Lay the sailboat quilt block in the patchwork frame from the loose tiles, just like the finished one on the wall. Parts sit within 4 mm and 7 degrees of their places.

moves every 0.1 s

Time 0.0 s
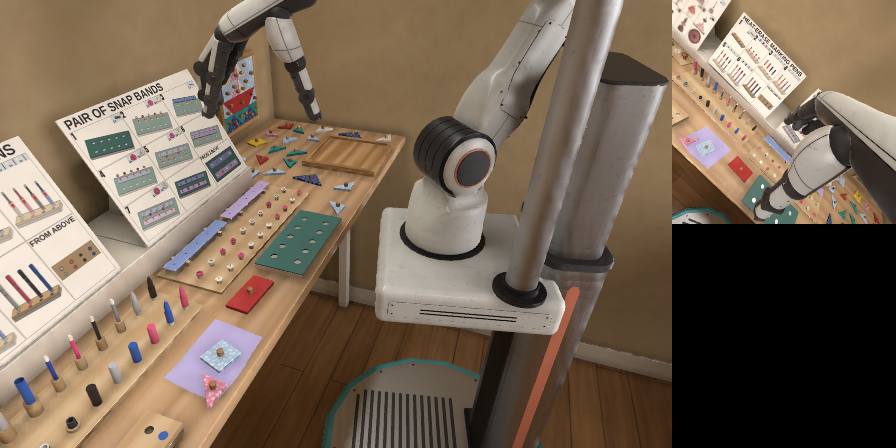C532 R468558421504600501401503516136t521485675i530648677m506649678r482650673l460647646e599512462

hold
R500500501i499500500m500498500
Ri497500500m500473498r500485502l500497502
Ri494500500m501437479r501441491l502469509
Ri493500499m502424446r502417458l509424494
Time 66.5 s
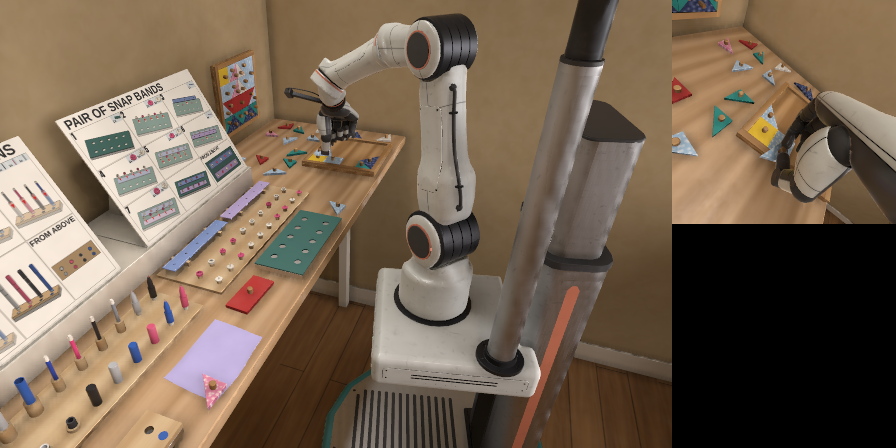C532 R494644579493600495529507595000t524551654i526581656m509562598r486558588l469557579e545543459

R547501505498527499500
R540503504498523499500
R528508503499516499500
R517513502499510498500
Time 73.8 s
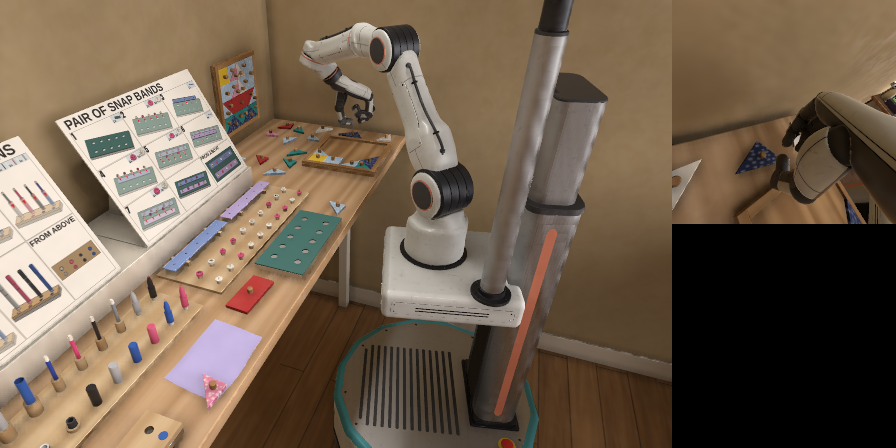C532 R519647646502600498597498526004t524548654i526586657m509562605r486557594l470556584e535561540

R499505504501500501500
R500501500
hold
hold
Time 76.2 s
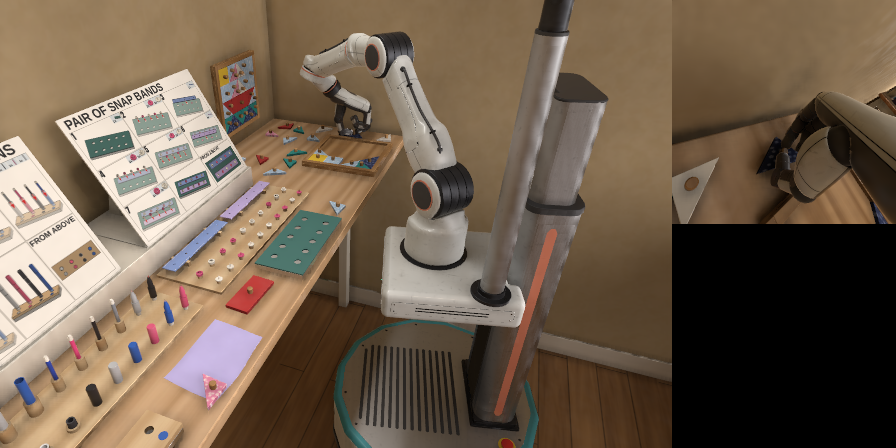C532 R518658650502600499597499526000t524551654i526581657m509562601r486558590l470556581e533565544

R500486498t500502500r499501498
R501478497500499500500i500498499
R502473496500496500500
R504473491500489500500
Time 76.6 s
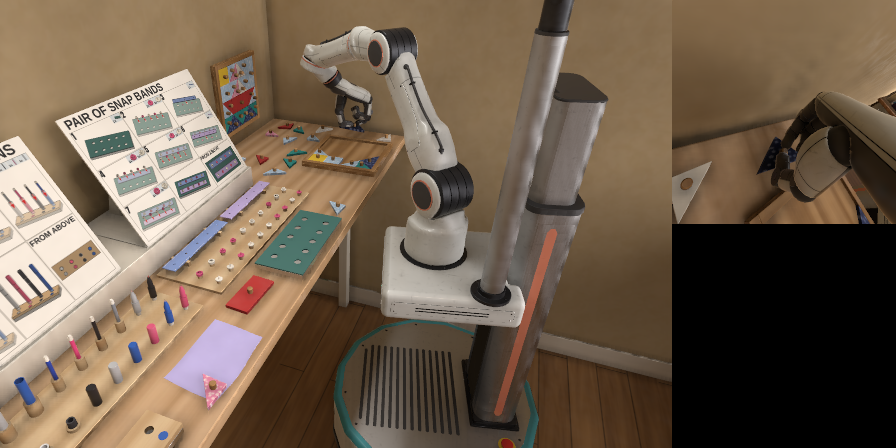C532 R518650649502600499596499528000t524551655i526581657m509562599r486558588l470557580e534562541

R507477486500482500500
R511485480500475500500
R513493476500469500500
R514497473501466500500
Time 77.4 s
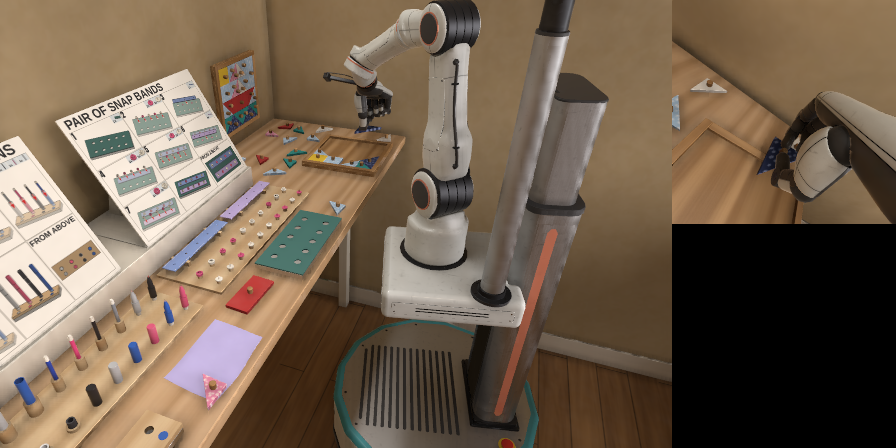C532 R524644629502600500537499593000t524551655i526581657m509562599r486558588l470557580e558542502

R509499479500474501500
R507499482500477501500
R507499485500480501500
R506500488500484501500
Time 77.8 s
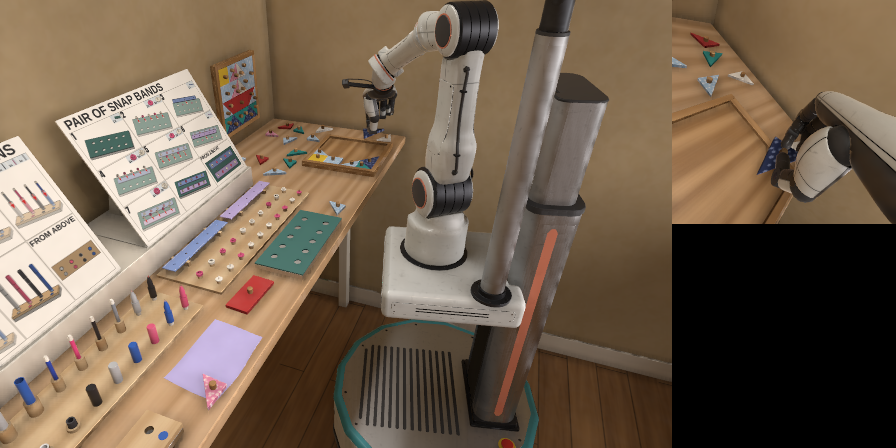C532 R527644619502600502499498600000t524551655i526581657m509562599r486558588l470557580e563541490

R506500489500486501500
R506499489500486500500
R506500489499486500500
R505500489499485501500
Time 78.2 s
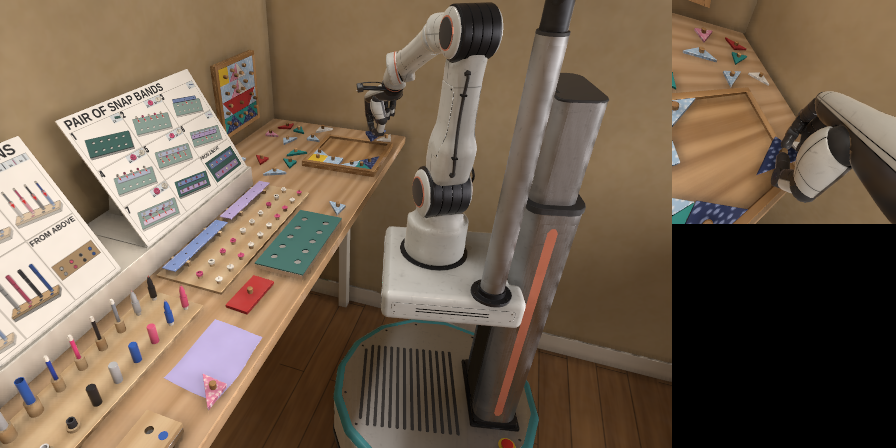C532 R529644613502600502477499597000t524551655i526581657m509562599r486558588l470557580e564541485

R505501489499485501500
R505501489500485501500
R504506491500487501500
R503513493499489501500
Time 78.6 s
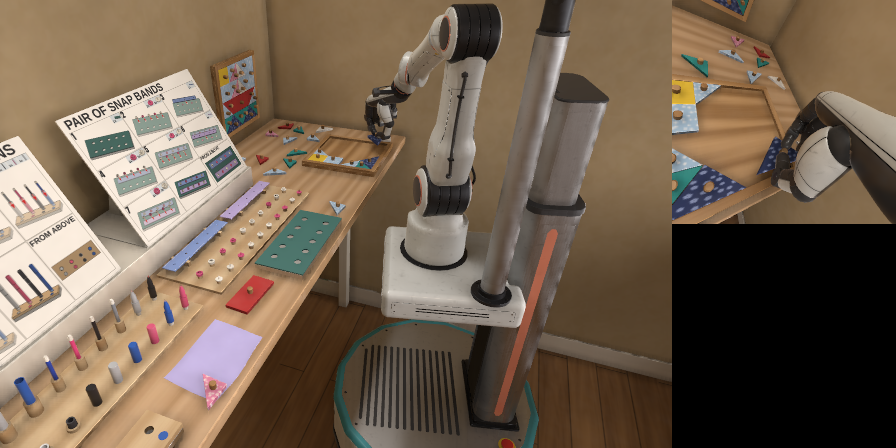C532 R531646608501600503457498590000t524551655i526581657m509562599r486558588l470557580e563542483

R502516495499493500500
R501515498
R500510499
hold
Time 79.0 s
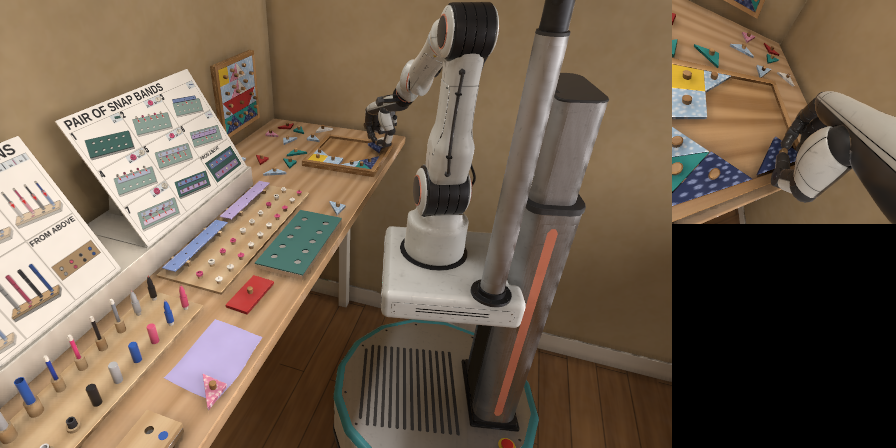C532 R531651607501600502453499588000t524551655i526581657m509562599r486558588l470557580e563541486

hold
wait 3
R499500500
hold
R499500500
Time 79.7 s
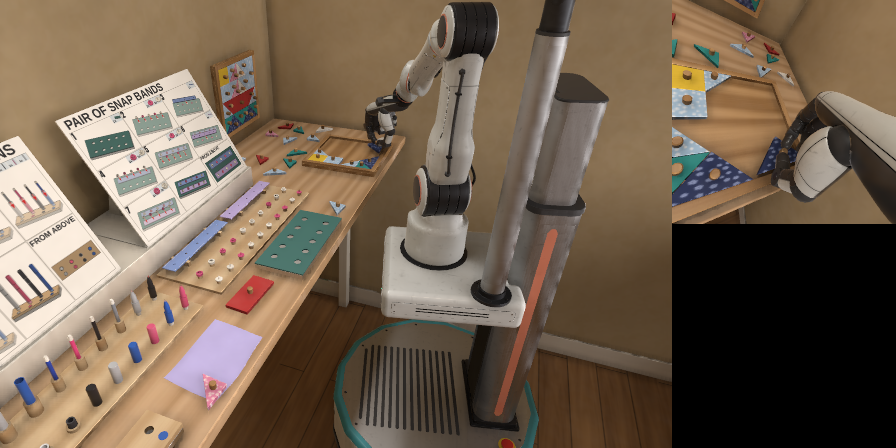C532 R531651607501600502454499589000t524551655i526581657m509562599r486558588l470557580e563541487

hold
hold
R499502499499501500500
R498504499499503500500
R499505499
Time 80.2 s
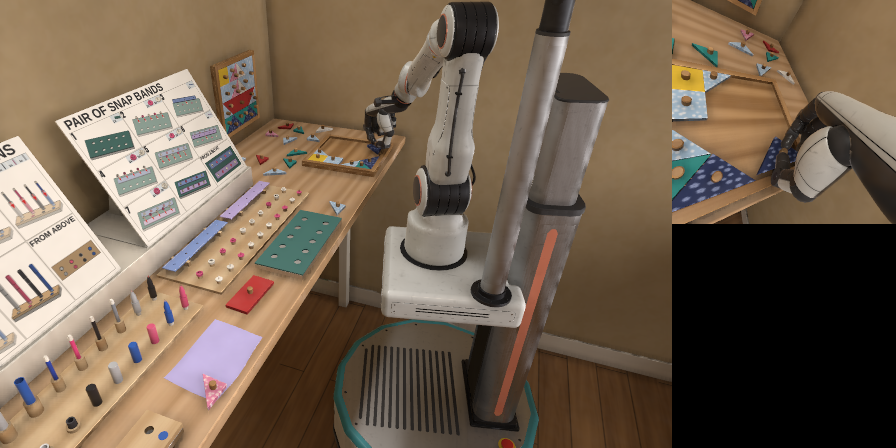C532 R530653607501600501456499590000t524551655i526581657m509562599r486558588l470557580e563541487

R500506498
R503505499
R506503500
R505501500
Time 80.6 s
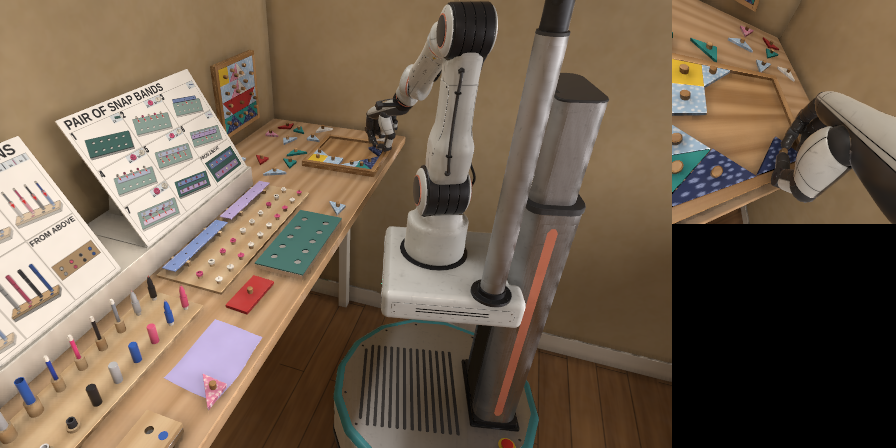C532 R532655607501600501456499590000t524551655i526581657m509562599r486558588l470557580e563541488

R502501499
R500501500
hold
hold
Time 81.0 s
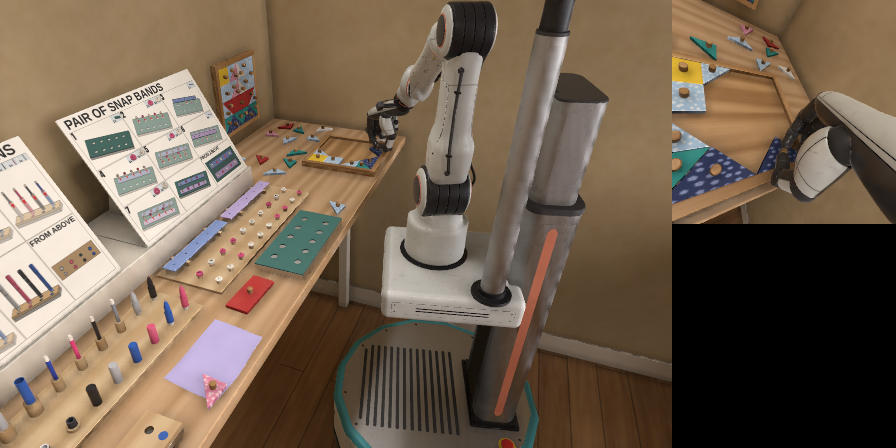C532 R532655607501600501456499590000t524551655i526581657m509562599r486558588l470557580e563541488

hold
Ri500499500
Rt501500500i500499500
Rt500499500i500501500
Rt500498500i500502500
Rt500497500i500503500
hold
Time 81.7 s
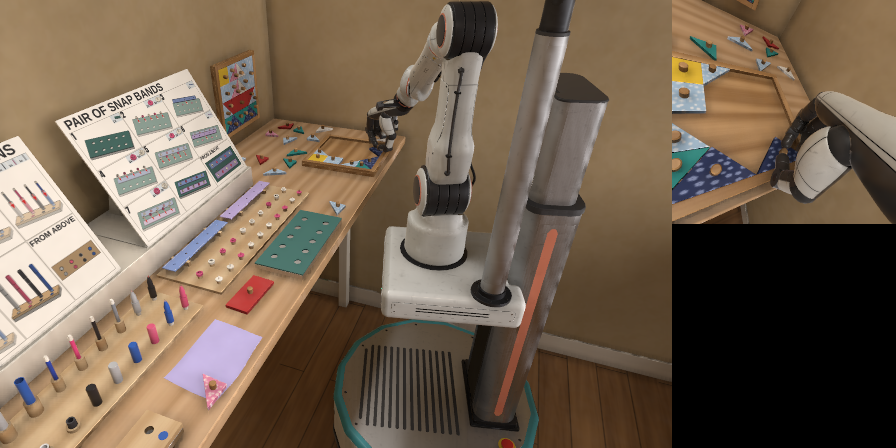C532 R532655607501600501456499590003t524548655i526583657m509562599r486558588l470557580e563541488

Rt500499500i499503500m500500503r500499502l500499502
Rr500500503l500500502
Rm500500503r500500503l501499503
Rm499500503r500500503l501500502
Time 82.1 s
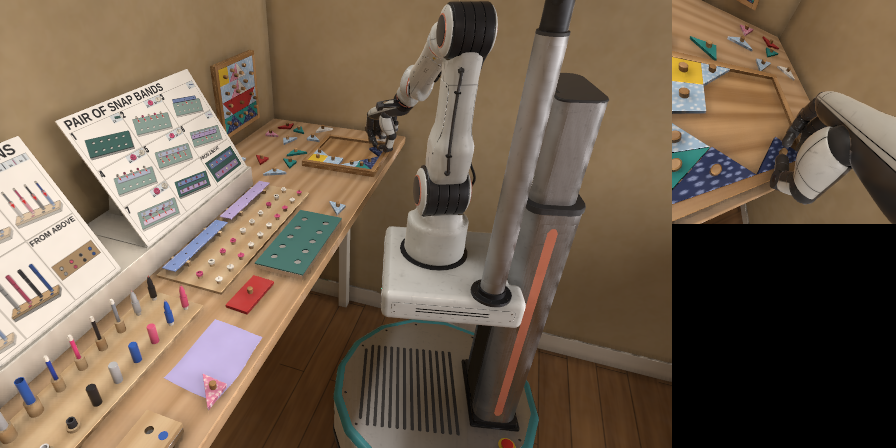C532 R532655607501600501456499590005t524548655i525586657m509562602r486558591l470556583e563541488

R500497499m499500503l501500502
R500491499r500499502l500500502
R496485499500501500500m500500502
R491481498499502500500i500499499
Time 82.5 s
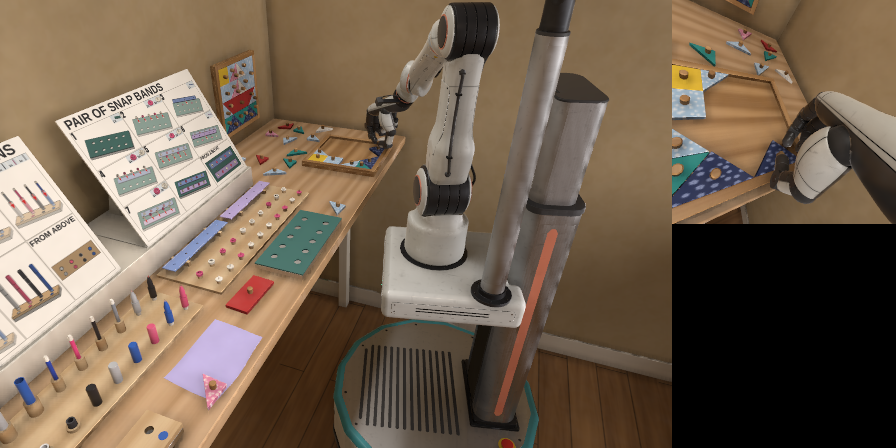C532 R531651607501600501457499590005t524548655i525587657m509561605r486557594l469556585e563541486

R483483496500504500500
R475489493500506500500
R469494491500507499500
R469497491500507499500
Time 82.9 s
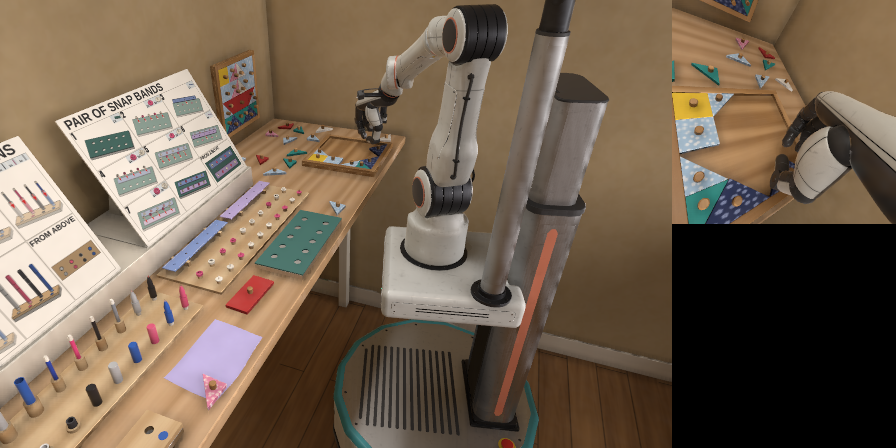C532 R520646604502600501465500594005t524548655i525586657m509561605r486557594l469556585e565542481

R469498491500508500500
R469499491500508501500
R469499492500507501500
R469500492500507501500
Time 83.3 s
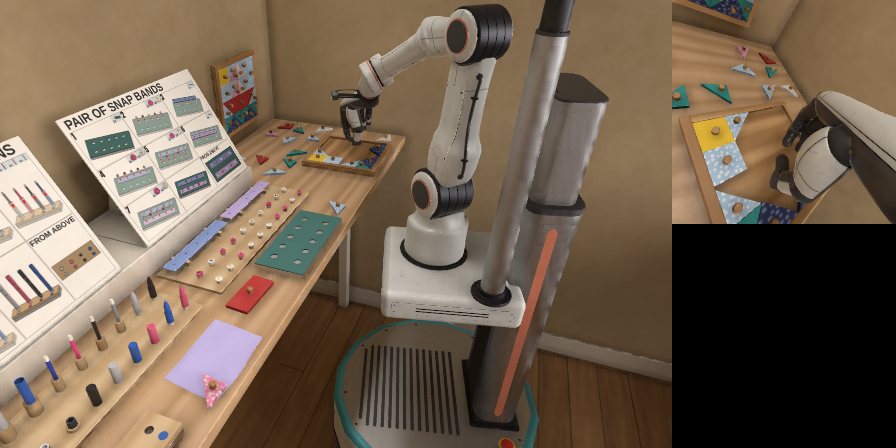C532 R507646601502600501476500597005t524548655i525586657m509561605r486557594l469556585e567542482

R466500491500508501500
R460499490501510500500
R457499489501511500500
R456501488500511501500
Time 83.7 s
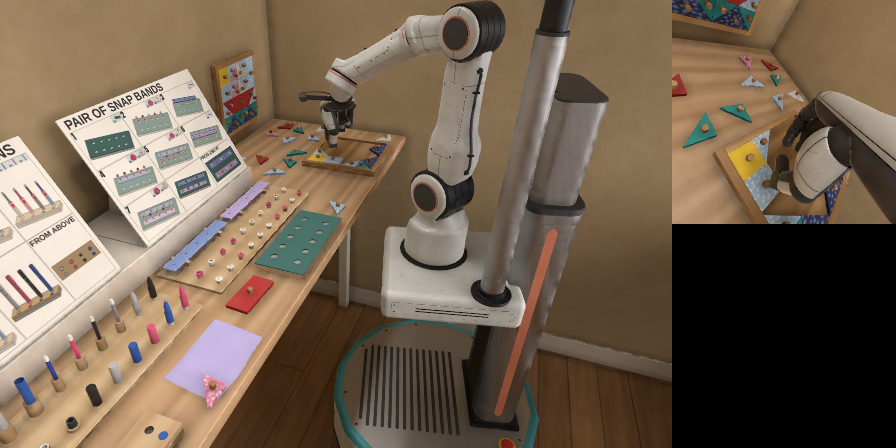C532 R490646597502600502492498600005t524548655i525586657m509561605r486557594l469556585e565541488

R456502487500510501500
R456502486500510500500
R457501487500510500500
R462501489499509501500
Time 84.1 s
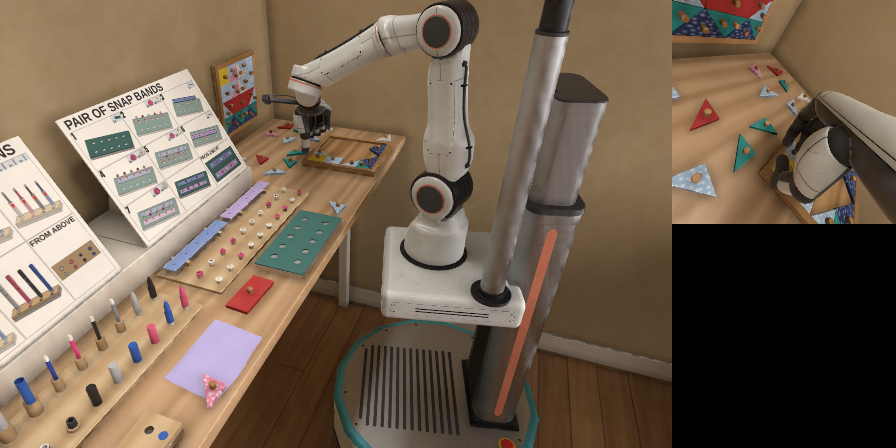C532 R471646592502600502508498600005t524548655i525586657m509561605r486557594l469556585e556542497

R471503492499506501500
R481506495500504500500
R490507497
R496504498
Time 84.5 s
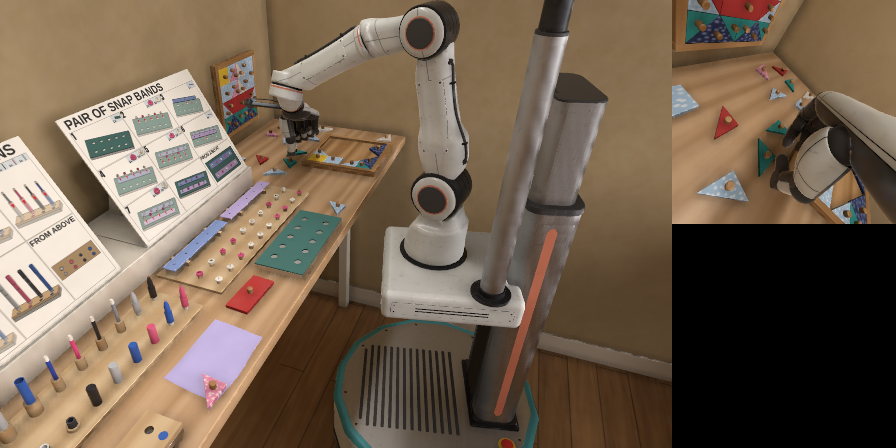C532 R464649591502600502513498599005t524548655i525586657m509561605r486557594l469556585e548543501

hold
R501499500499500501500
hold
hold
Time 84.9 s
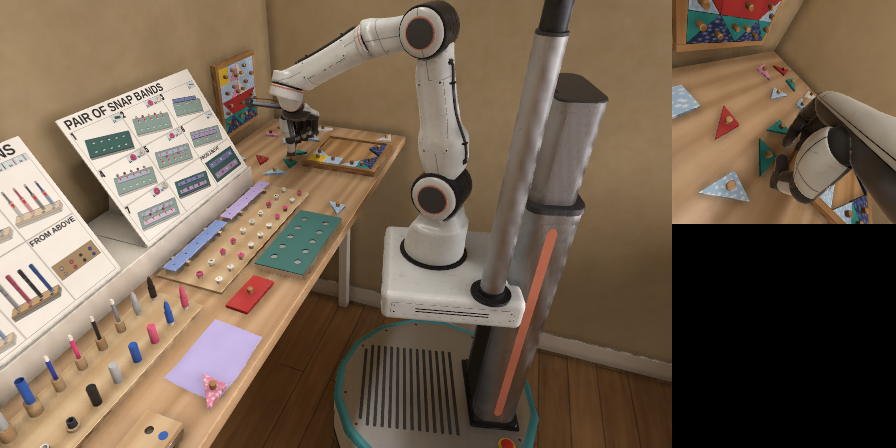C532 R464649591502600501513499599005t524548655i525586657m509561605r486557594l469556585e548543501

R497507500
R495514501
R494518502
R496516502
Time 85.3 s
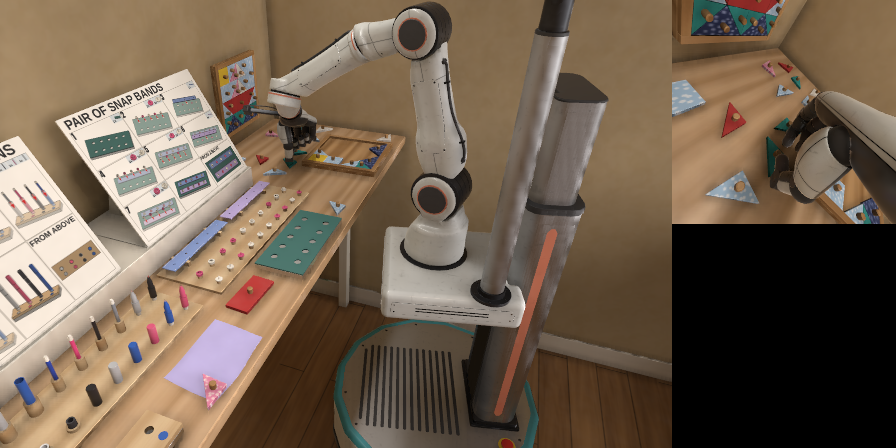C532 R462655591502600501513499599005t524548655i525586657m509561605r486557594l469556585e544544503

R498513501
R500509500
hold
hold
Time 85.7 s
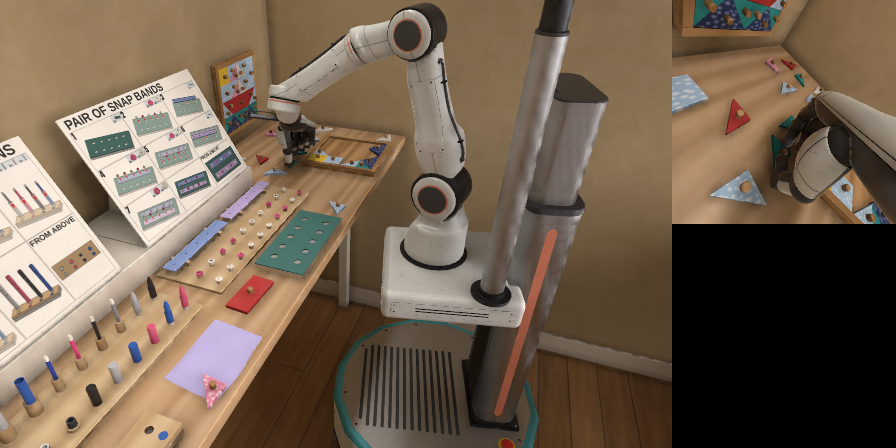C532 R461658592501600501513499599004t524548655i525586657m509561605r486557594l469556585e542545504

Rt500502500i500497500
Rt500504500i501495500
hold
Rt500499500i501495500
Ri500495500
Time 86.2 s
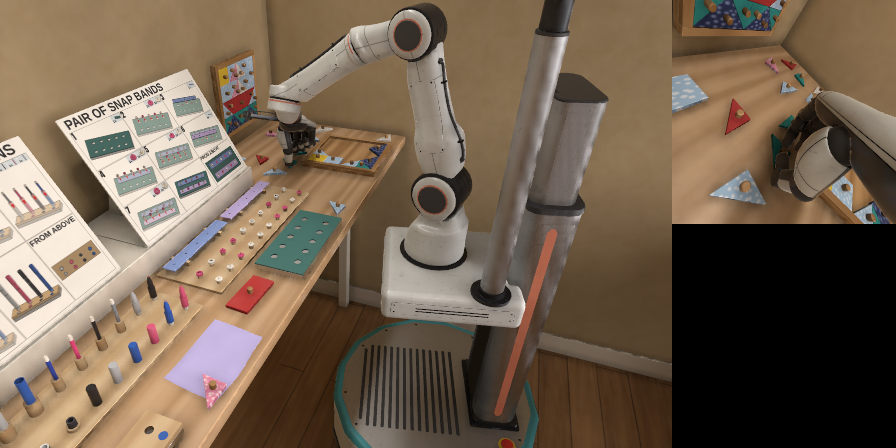C532 R461658592501600501513499599000t524550655i526581657m509562605r486557594l469556585e542545504

Rt500500499i500499500
Rt500502499m500500497r500501497l501500498
R500500500t500504499i500499499m500500496r500500496l501500496
R500494500m500500495r500500496
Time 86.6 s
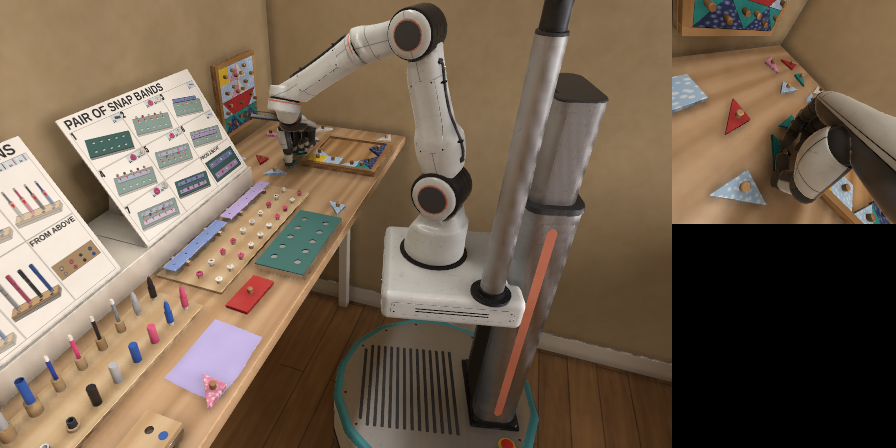C532 R461658592501600501513499599000t524550654i526580656m509562604r486557592l470556584e542545504

R501487500i500499500m500500496r500501497l500501497
R504479500500498500500r500501497
R507475502500496500500
R514475506500491500500
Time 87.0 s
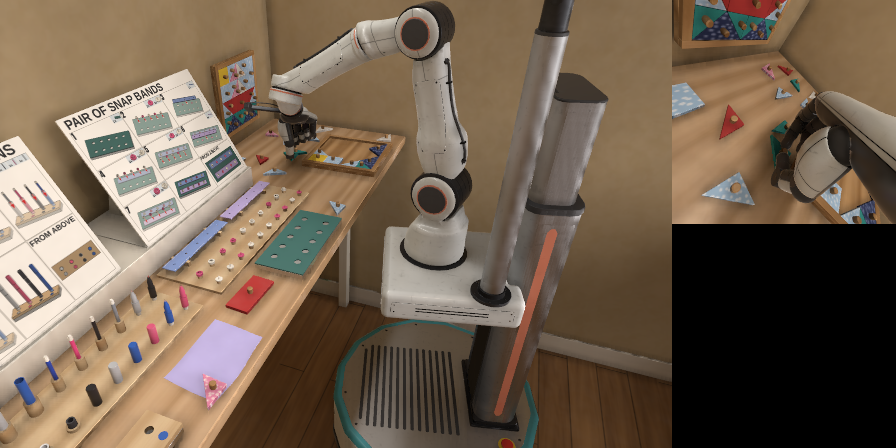C532 R463651592502600501510499599000t524551654i526580657m509562599r486558588l469557580e547543502

R522480510500485500500
R529489512500480500500
R532496512500478501500
R531498511500479501500
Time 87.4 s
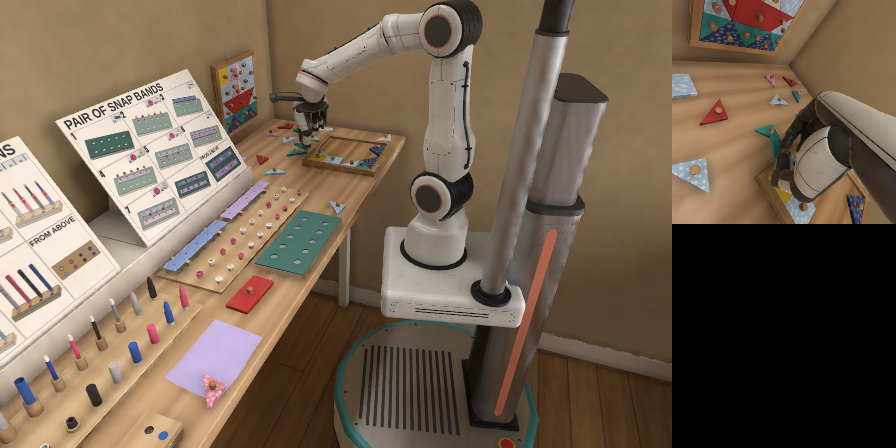C532 R473646596501600501482499598000t524551654i526580657m509562599r486558588l469557580e558541495

R525498509500484501500
R520499508500488500500
R518500507500489500500
R517500507501489500500
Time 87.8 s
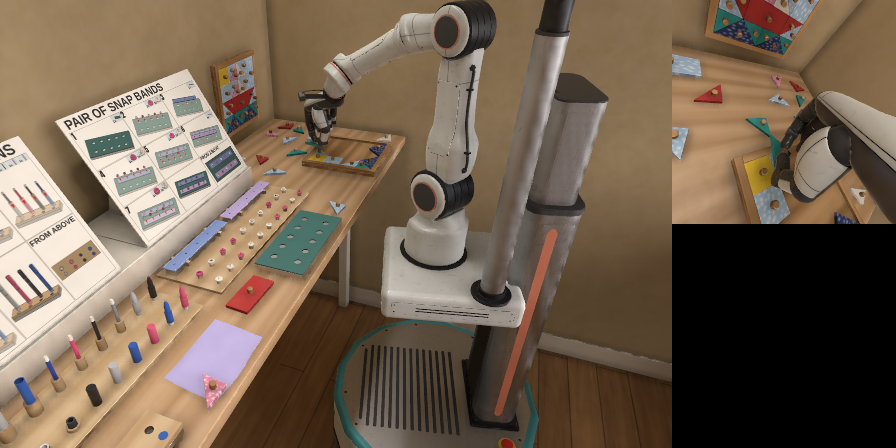C532 R482645598501600501461499592000t524551654i526580657m509562599r486558588l469557580e562541491

R518500507501489500500
R518499507500489500500
R517499507500489500500
R517499507500489500500
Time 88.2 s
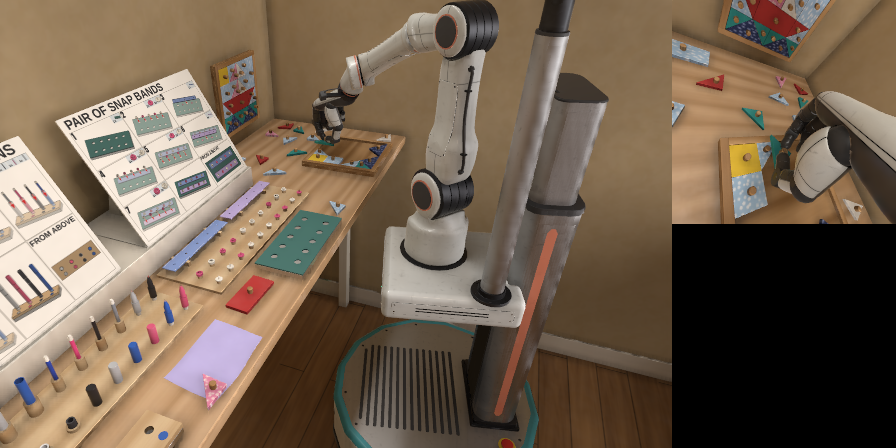C532 R490645601501600502446499584000t524551654i526580657m509562599r486558588l469557580e563541491

R517500507500489500500
R516499507500489500500
R516499507500489500500
R519499508500487500500
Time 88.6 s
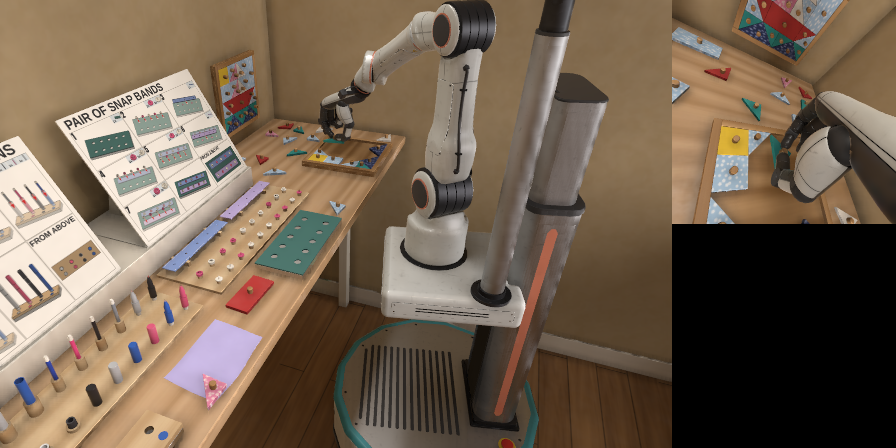C532 R497645603500600502433499574000t524551654i526580657m509562599r486558588l469557580e562541493

R524499510500484500500
R526498512500482500500
R529499512499480500500
R535500514499476500500
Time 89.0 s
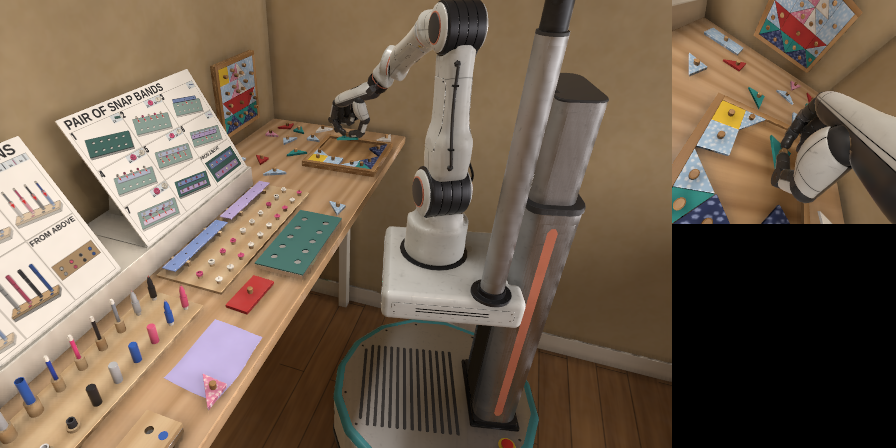C532 R508644607499600503416498554000t524551654i526580657m509562599r486558588l469557580e561542501

R541501516499472500500
R539502515499473499500
R534504513499476499500
R524509509498482499500
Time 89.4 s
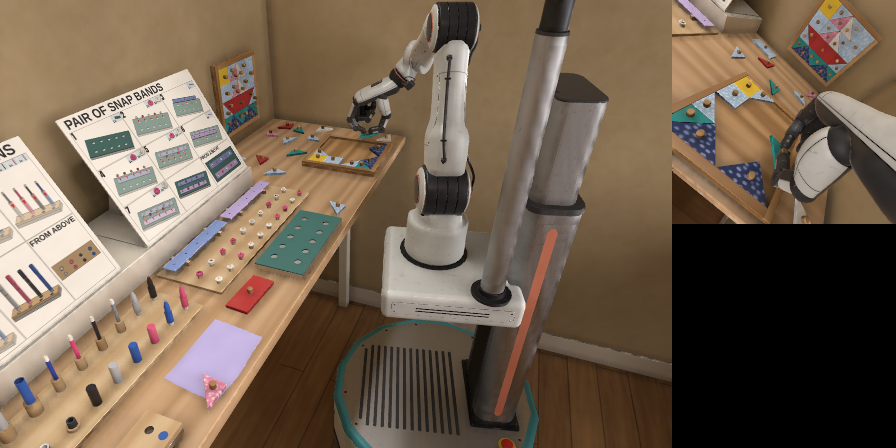C532 R526645612498600503402497517000t524551654i526580657m509562599r486558588l469557580e563545518

R516515506498489499500
R508517503499494498500
R502514500
R500508498
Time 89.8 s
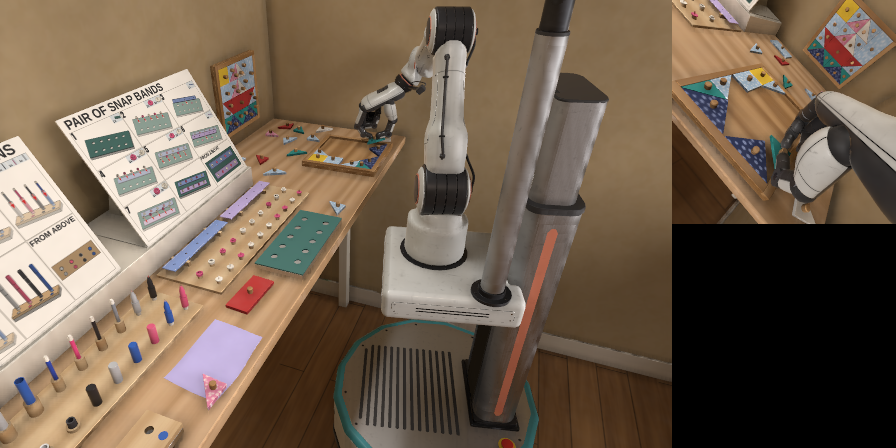C532 R530651614498600502400498506000t524551654i526580657m509562599r486558588l469557580e564548526

R500503498
hold
hold
R500500499500502500500
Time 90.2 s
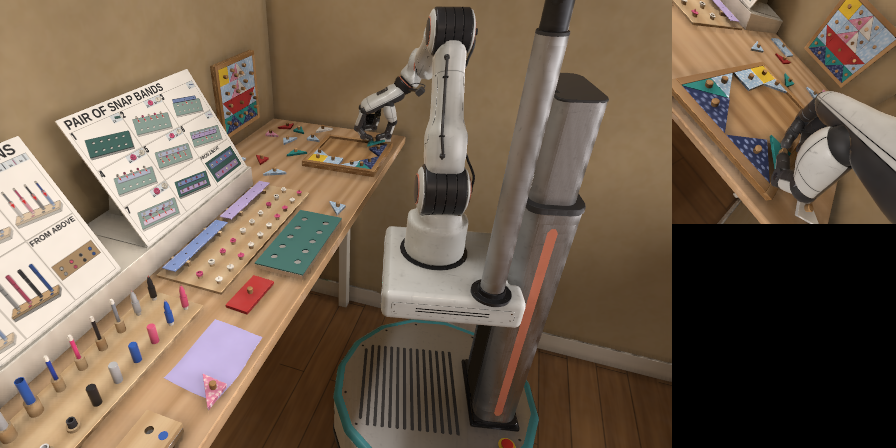C532 R531652614499600501400499507000t524551654i526580657m509562599r486558588l469557580e564549527

R500501499500504500500
R500504499
R501506499
R504505500
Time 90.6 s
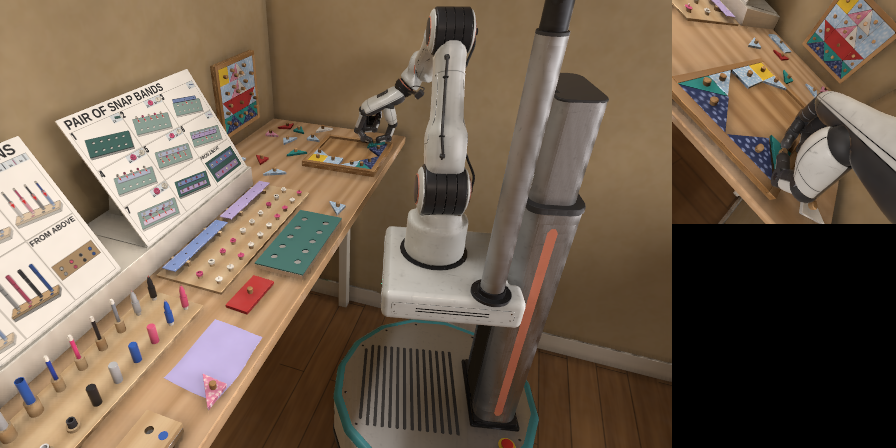C532 R531654614499600501401499510000t524551654i526580657m509562599r486558588l469557580e564548526

R507502500
R506501500
hold
R500500499
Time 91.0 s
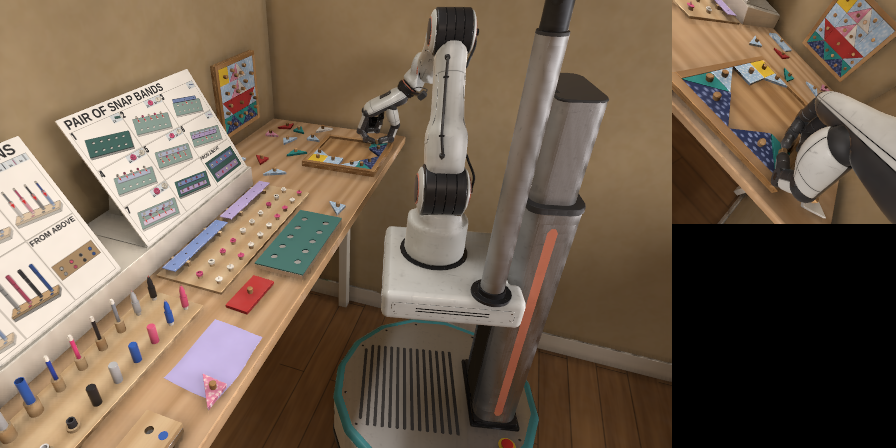C532 R533655614499600501401498510000t524551654i526581657m509562599r486558588l469557580e565549527

hold
hold
Rt500501500
Rt500501500i500499500
Rt500499500i500501500
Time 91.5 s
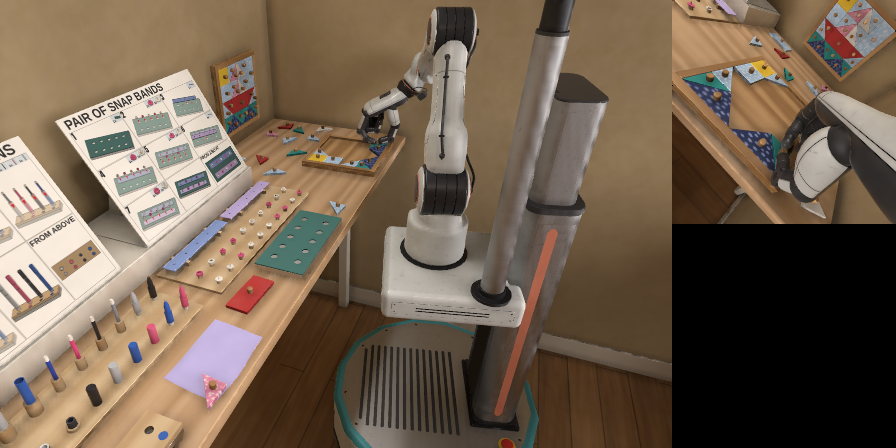C532 R533655614499600501401499510000t524551654i526581657m509562599r486558588l469557580e565549527

Rt500498500i500502500
Rt500497500i500503500
Rt500497500i500503500
Rt500499500i499503500m500500502r500500502l500499502
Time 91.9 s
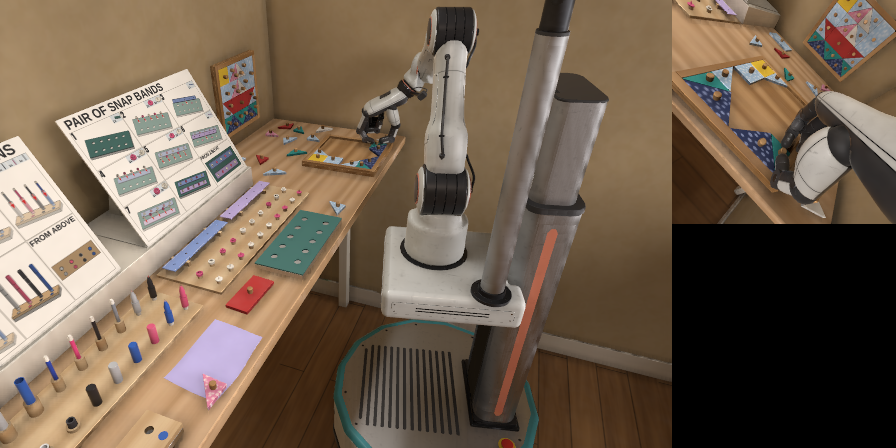C532 R533655614499600501401499510003t524548654i526584657m509562599r486558588l469557580e565549527

Rm500500503r500500503l500500502
R500497499m500500503l500500502
R499492500m500500503r500500503l501500502
R496485500m500500503r500500503
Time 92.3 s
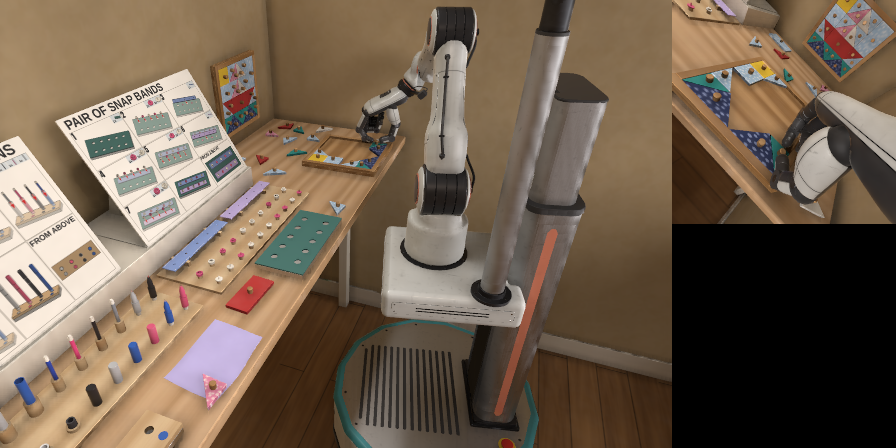C532 R533653614499600501401499510005t524548654i525586657m509561602r486558591l469556582e565548526

R491481499500499500500m500500503l501499502
R481482498500497500500r500500502
R471488497500494500500
R459493495500492500500
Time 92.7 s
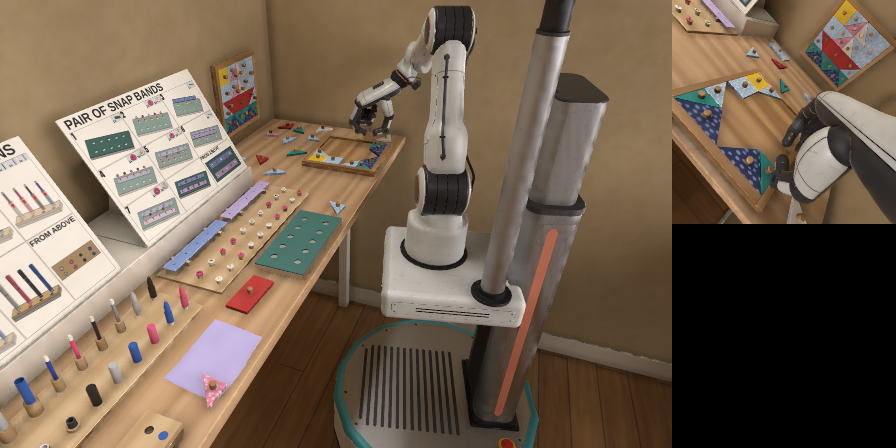C532 R525647614499600501400499505004t524548654i525586657m509561605r486557594l470555584e563548525

R451496495500491500500
R446498494500490500500
R446500495500490501500
R446500495500491501500
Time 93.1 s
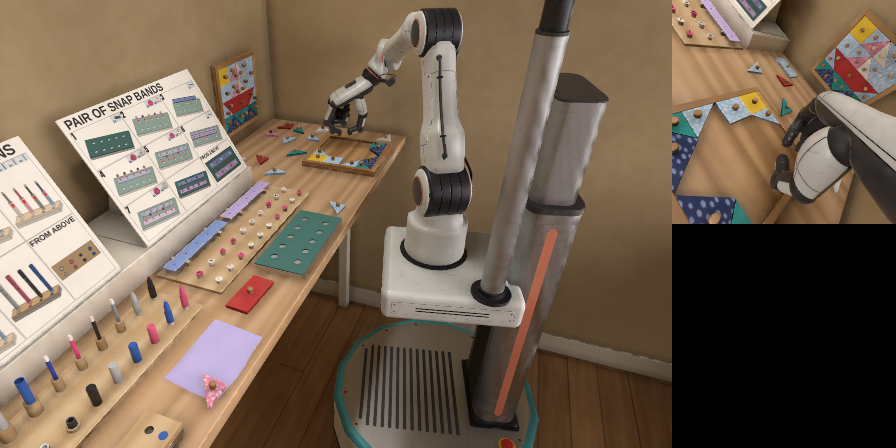C532 R504646612499600501400500491004t524548654i525586657m509561605r486557594l470555584e556550529

R446499495500491501500
R444499494501490502500
R445500494501490502500
R449500494500491501500
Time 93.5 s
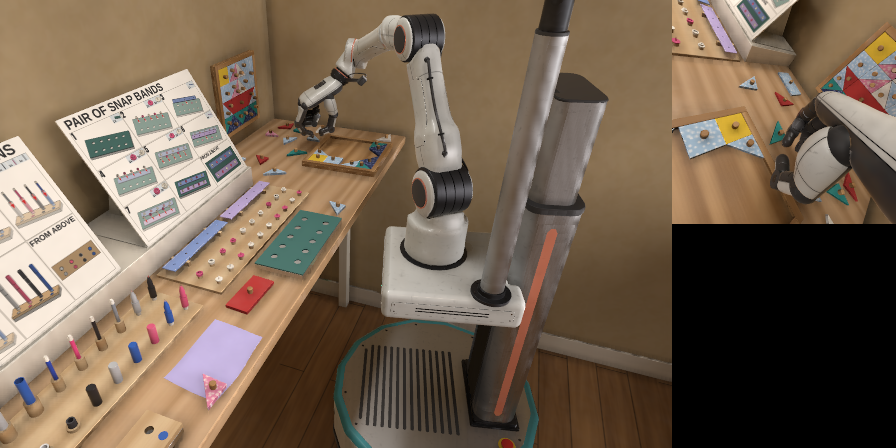C532 R483646610499600501402499478004t524548654i525586657m509561605r486557594l470555584e547554535

R456500495500492501500
R468502497501495502500
R480506498501497502500
R491506498
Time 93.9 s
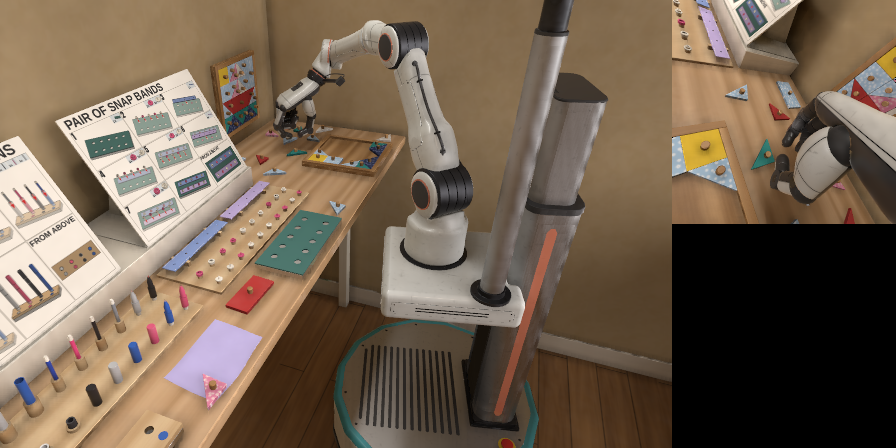C532 R466647608499600501406500467004t524548654i525586657m509561605r486557594l470555584e540559539

R497503499
R500499499500500501500
hold
hold
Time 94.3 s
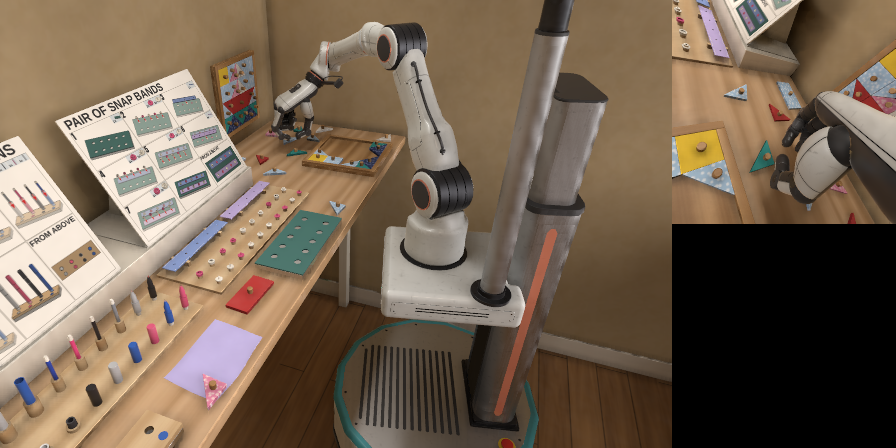C532 R465648608499600501406499467004t524548654i525586657m509561605r486557594l470555584e540559540

R502507497
R503516494
R503520494
R503517495
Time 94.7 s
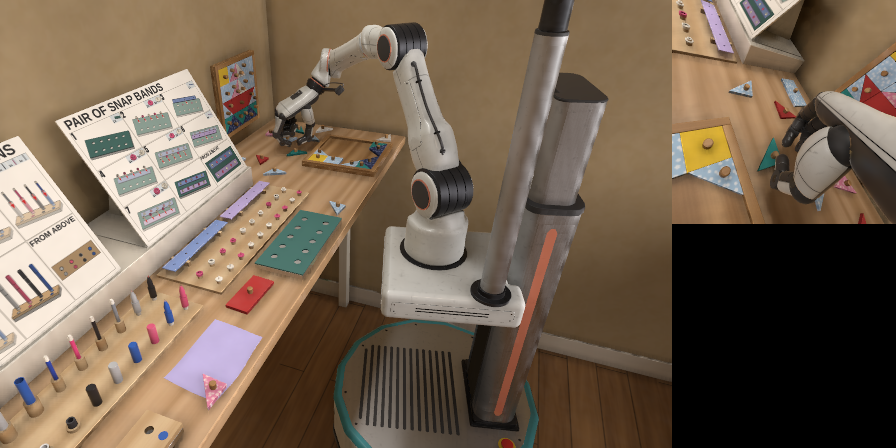C532 R465654606498600501406499467004t524548654i525586657m509561605r486557594l470555584e540559540

R502513497
R501509499
R501504499
hold
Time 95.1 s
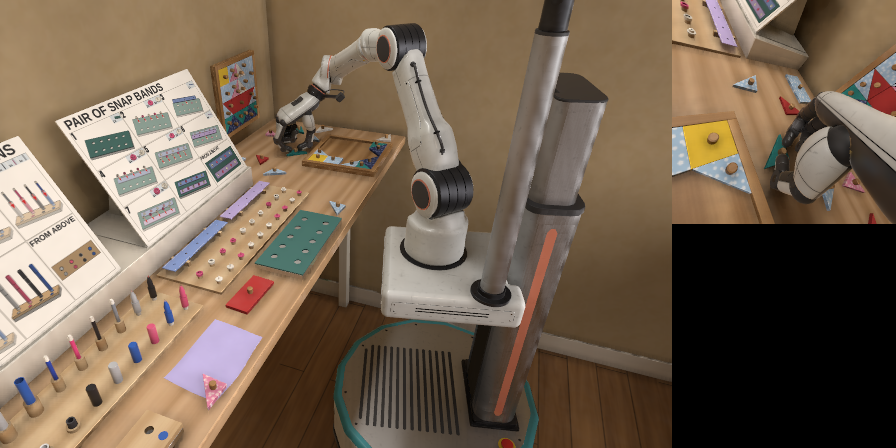C532 R466658606498600501406498467004t524548654i525586657m509561605r486557594l470555584e539560540

hold
Rt500502500i500497500
Rt500504500i500495500
hold
Rt500499500i500495500
